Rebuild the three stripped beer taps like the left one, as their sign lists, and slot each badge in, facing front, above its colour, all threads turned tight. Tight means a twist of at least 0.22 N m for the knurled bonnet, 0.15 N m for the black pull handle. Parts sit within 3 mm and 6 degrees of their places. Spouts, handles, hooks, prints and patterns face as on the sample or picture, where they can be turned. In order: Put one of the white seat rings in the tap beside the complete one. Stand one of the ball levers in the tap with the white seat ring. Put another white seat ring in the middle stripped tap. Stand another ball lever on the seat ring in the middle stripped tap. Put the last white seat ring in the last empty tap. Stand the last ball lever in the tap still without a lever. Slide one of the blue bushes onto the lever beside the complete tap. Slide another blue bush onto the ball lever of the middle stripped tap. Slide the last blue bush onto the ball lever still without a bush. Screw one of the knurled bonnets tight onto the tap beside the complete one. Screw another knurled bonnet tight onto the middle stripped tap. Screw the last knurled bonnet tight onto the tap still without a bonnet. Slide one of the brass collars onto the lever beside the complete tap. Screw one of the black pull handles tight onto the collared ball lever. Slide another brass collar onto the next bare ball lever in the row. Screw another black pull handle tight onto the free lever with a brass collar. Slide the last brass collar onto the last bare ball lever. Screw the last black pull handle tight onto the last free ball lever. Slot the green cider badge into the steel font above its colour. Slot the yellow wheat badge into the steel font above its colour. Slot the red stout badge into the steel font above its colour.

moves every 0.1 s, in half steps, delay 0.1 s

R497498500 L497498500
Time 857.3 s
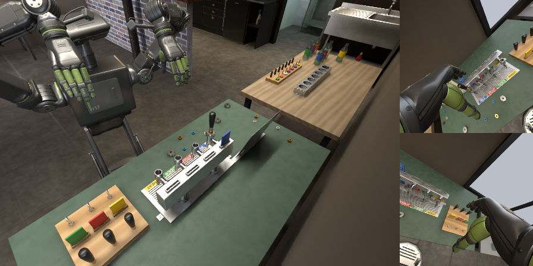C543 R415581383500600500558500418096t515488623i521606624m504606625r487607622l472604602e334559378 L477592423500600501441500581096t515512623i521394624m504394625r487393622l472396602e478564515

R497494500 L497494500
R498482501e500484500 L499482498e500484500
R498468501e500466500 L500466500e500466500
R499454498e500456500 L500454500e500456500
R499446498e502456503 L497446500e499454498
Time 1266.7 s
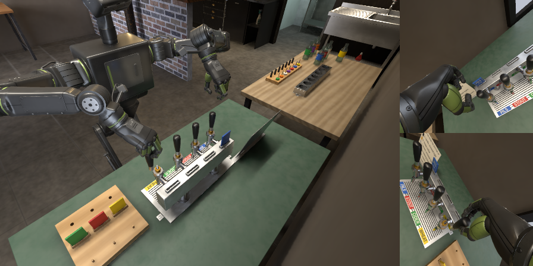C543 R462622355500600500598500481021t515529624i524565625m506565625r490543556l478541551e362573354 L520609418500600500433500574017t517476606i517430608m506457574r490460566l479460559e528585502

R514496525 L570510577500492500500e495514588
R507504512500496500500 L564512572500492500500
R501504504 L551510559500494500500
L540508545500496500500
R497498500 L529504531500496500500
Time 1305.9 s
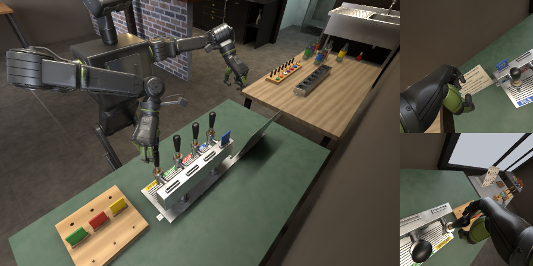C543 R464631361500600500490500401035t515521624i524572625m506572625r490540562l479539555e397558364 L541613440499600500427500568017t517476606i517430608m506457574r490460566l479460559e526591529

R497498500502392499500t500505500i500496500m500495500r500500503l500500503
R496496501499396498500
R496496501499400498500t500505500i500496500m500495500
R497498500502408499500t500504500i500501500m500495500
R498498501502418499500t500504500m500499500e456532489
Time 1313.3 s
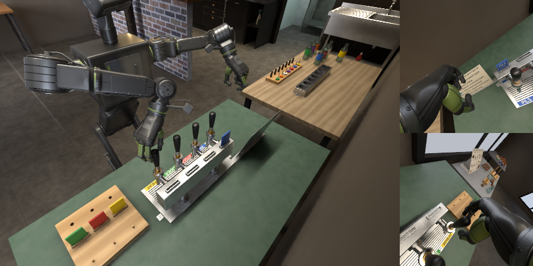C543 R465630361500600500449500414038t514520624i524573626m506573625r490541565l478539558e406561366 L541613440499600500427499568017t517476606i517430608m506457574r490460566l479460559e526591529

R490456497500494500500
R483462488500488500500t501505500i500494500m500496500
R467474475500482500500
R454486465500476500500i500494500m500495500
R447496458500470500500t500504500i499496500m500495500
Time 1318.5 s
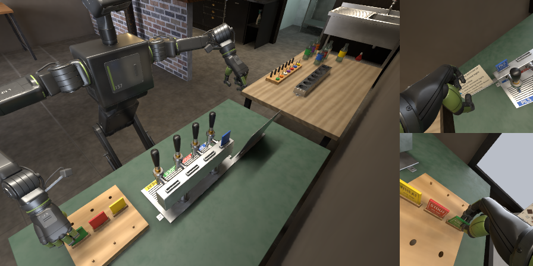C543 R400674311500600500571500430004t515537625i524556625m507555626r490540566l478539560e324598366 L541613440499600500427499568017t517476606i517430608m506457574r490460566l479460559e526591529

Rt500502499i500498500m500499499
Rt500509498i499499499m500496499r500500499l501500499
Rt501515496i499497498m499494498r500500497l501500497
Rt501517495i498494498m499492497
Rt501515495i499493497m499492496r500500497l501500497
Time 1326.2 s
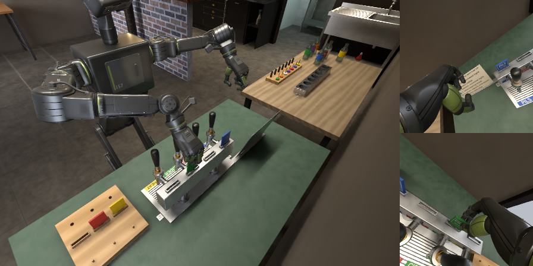C543 R497641363496600499574503433001t516538624i523555625m506553624r490543556l478542551e407578359 L541613440499600500427499568017t517476606i517430608m506457574r490460566l479460559e526591529

R498494501495500504500
R498488501492500509500
R498484501489502511500
R499484498489502511500
R497488500491500507500
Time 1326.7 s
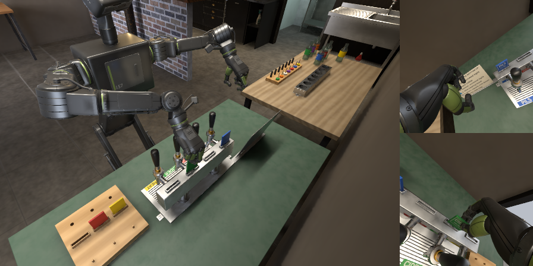C543 R497639363490599494574503433001t516538624i523555625m507553625r490543556l478542551e410576362 L541613440499600500427499568017t517476606i517430608m506457574r490460566l479460559e526591529

R496492498494500505500
R496494498
R496496498498500501500
hold
hold
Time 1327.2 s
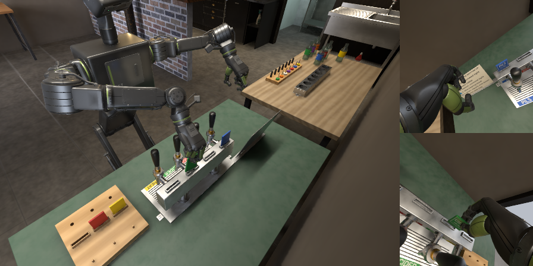C543 R497637362485598489574503432001t516538624i523555625m507553625r490543556l478542551e412574364 L541613440499600500427499568017t517476606i517430608m506457574r490460566l479460559e526591529

hold
hold
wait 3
R497500502500496500500
R497502505499490498500
R497504505499490498500
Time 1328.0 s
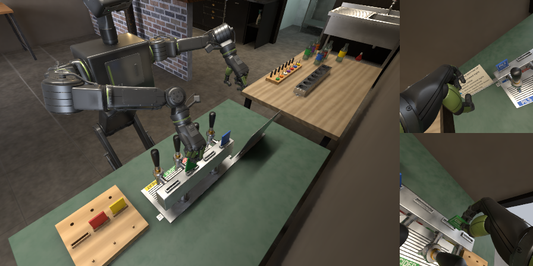C543 R497638363485598488575503434001t516538624i523555625m507553625r490543556l478542551e412574364 L541613440499600500427499568017t517476606i517430608m506457574r490460566l479460559e526591529

R498506501
R500506500
R501504502
R501502502t499514495i500495499m498491495
R499502506
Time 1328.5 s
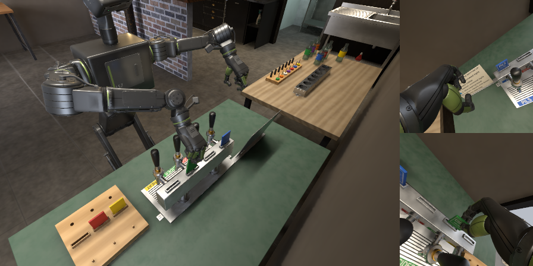C543 R498640363486598487577503437001t516538624i523555625m507553625r490543556l478542551e412575363 L541613440499600500427499568017t517476606i517430608m506457574r490460566l479460559e526591529

R500500510
R500500510
R499500506502498496500
R495500497508498491500
R490500490513500487500
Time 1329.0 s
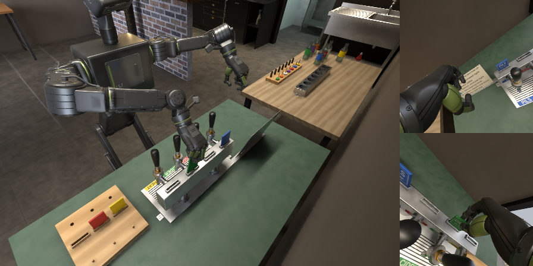C543 R499640365488599488578502437001t516538624i524555626m506553625r490543556l478542551e413576363 L541613440499600500427499568017t517476606i517430608m506457574r490460566l479460559e526591529

R487502490513500487500
R490506490511500489500
R491506492511500491500
R491510492509500493500t499514495m500493497
R491512492506500495500
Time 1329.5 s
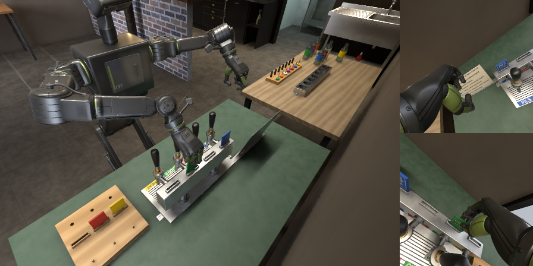C543 R497641363499600499578500438001t516538624i524555626m506552624r490543556l478542551e406579358 L541613440499600500427500568017t517476606i517430608m506457574r490460566l479460559e526591529

R497498500500500500500
R496498498i498494498
R496500498500500500500
hold
hold
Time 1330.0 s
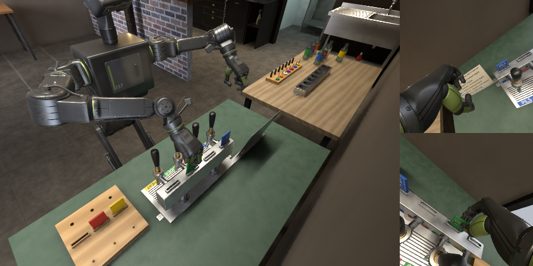C543 R497641362500600500578500438001t516538624i524555626m506553625r490543556l478542551e404579358 L541613440499600500427499568017t517476606i517430608m506457574r490460566l479460559e526591529

hold
R497494500497502505500
R497486500490502510500
R500482503485500514500
R502482506484498515500
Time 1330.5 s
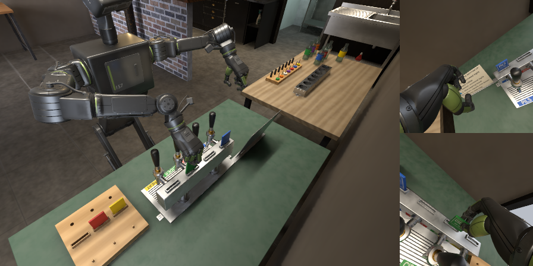C543 R497640362495600495578501437001t515538624i524555626m506553625r490543556l478542551e406578359 L541613440499600500427499568017t517476606i517430608m506457574r490460566l479460559e526591529

R502486506489500511500
R501490502492500506500
R499494498495500504500
R497496500
hold
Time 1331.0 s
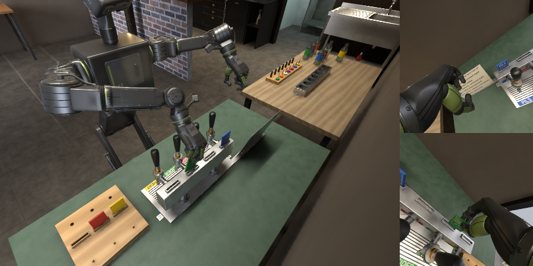C543 R498637362486598487578503437001t515538624i524555626m506553625r490543556l478542551e411575363 L541613440499600500427499568017t517476606i517430608m506457574r490460566l479460559e526591529

hold
hold
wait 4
R496500501502500496500
R494502502504498489500
R494504502505498486500
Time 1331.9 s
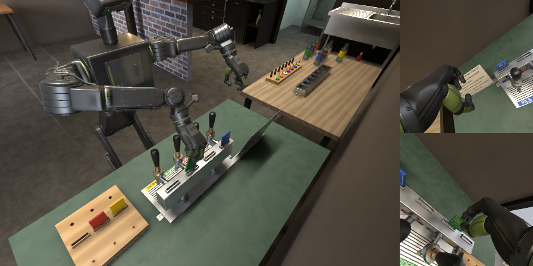C543 R498637363487598488578502437001t515538624i524555626m506553625r490543556l478542551e411575363 L541613440499600500427499568017t517476606i517430608m506457574r490460566l479460559e526591529

R496506501
R497506500
R501506502
R502504503
R501502507
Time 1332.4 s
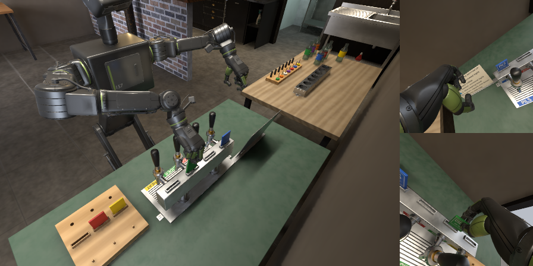C543 R498639363493599490578499438001t515538624i524555626m506553625r490543556l478542551e409576361 L541613440499600500427499568017t517476606i517430608m506457574r490460566l479460559e526591529

R500500510
R500500510
R498500504503500498500t498513495i499493497
R495500497508500491500
R490502490513500487500
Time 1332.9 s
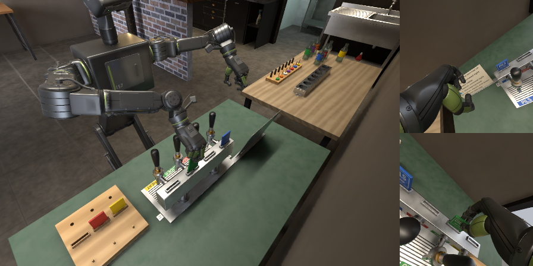C543 R499640365494599490578499438001t515538624i524555626m506553625r490543556l478542551e410577361 L541613440499600500427499568017t517476606i517430608m506457574r490460566l479460559e526591529

R487502490513500487500
R488502491511500489500
R491504492510500490500
R492506493509500493500
R492506493509500493500
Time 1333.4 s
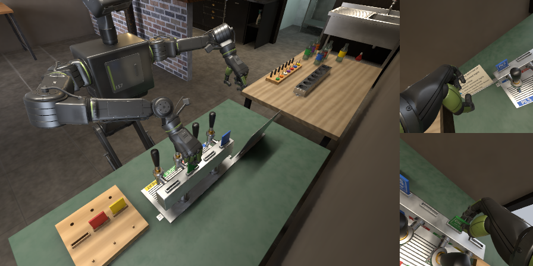C543 R497642363505600501578497438001t515537624i524554625m506553625r490543556l478542551e402581357 L541613440499600500427499568017t517476606i517430608m506457574r490460566l479460559e526591529

R492506493507500492500
R495508497
R497506500
R498502501
hold
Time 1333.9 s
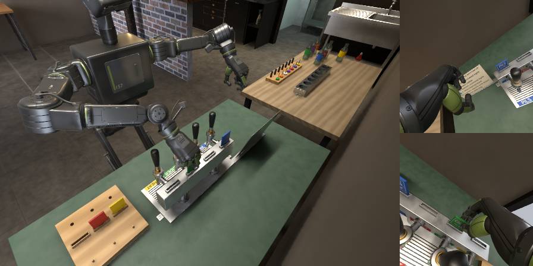C543 R497644362509599505578496437001t515537624i524554625m506553625r490543556l478542551e399583355 L541613440499600500427499568017t517476606i517430608m506457574r490460566l479460559e526591529

hold
Rt500513496i498495498
Rt500506498i499497499m500497498
Rt500499500i501500500m500501500
Rt500498500i501502500m500502500
Rt499496500i500504500m500504500
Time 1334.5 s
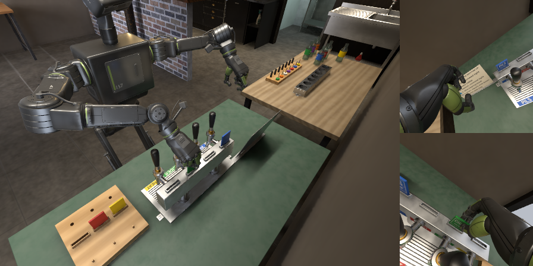C543 R497644362509599505578496437004t515536625i525555625m506554625r490543556l478542551e399583355 L541613440499600500427499568017t517476606i517430608m506457574r490460566l479460559e526591529

Rt499491499i501511500m500512500r500498502l500499502
R497496500500500500500t500492500i499509500r500499504
Rt500496500m500507501r500498507l501498505
Rl500499504
Rt500501500r500500504l500500503
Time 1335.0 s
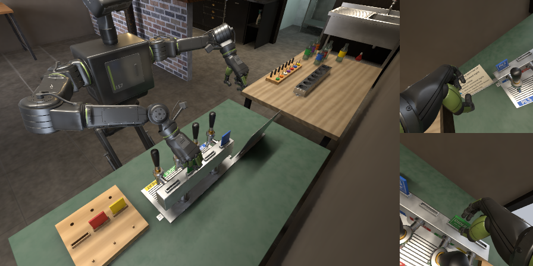C543 R497644362509599505578496437023t515527624i524565625m506566625r490541561l478540555e399583355 L541613440499600500427499568017t517476606i517430608m506457574r490460566l479460559e526591529

Rr500500502l500500502
Rr500500502
Rl501500501
R496484501r500500501l501500501
R496462501t500501500i500499500m500499500r500499501l501499502
R488448491t500504499m500498499l500499501
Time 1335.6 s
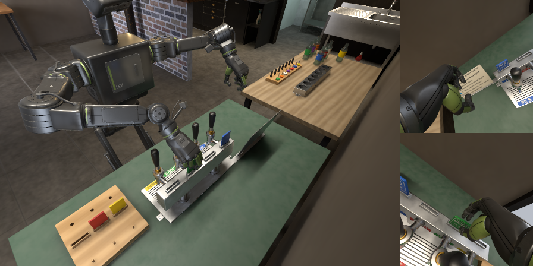C543 R497643362509599505578496437022t515528624i524565625m506566626r490541565l479540558e399583355 L541613440499600500427499568017t517476606i517430608m506457574r490460566l479460559e526591529

R473444478498500501500t501508498i500497499m500496498r500500498l500500499
R454446460498502501500t500500501i500499500m500499500r500500501l500500501
R434450442500504503500t500497501m500501501r500500501l500500501
R423462434498504504500i500501501
R419472432498504504500e424492491
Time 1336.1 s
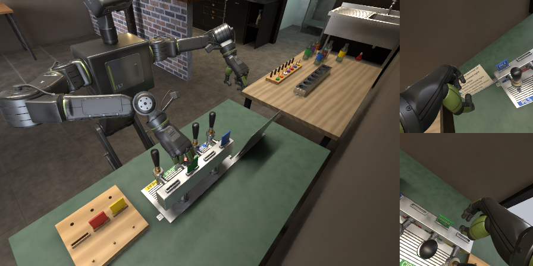C543 R488629354508600505577497436018t515531624i524564625m506564625r490540566l478539560e389577353 L541613440499600500427499568017t517476606i517430608m506457574r490460566l479460559e526591529

R413490438e418500493
R406510449497502502500
R404530461498504504500
R405544470498504504500
R410558482498504504500
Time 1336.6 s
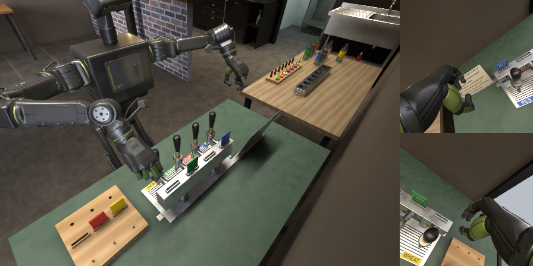C543 R463629339505600503575498434020t515529624i524564626m506564626r490540566l478539560e365579352 L541613440499600500427499568017t517476606i517430608m506457574r490460566l479460559e526591529

R413566489498504504500
R419566495498504504500
R426568500498504504500
R436560502
R441554503500502503500
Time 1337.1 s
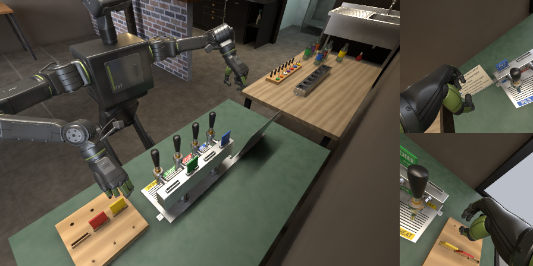C543 R439649336502600501572499431020t515529624i524564626m506564626r490540566l478539560e342591356 L541613440499600500427499568017t517476606i517430608m506457574r490460566l479460559e526591529

R454542503
R464534503498502501500
R473526501
R481516502
R490508503
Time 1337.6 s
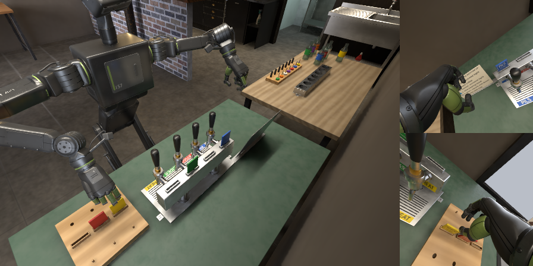C543 R428659336500600500571500430020t515529624i524564626m506564626r490540566l478539560e336595359 L541613440499600500427499568017t517476606i517430608m506457574r490460566l479460559e526591529

hold
R498498501
hold
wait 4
R502498503
hold
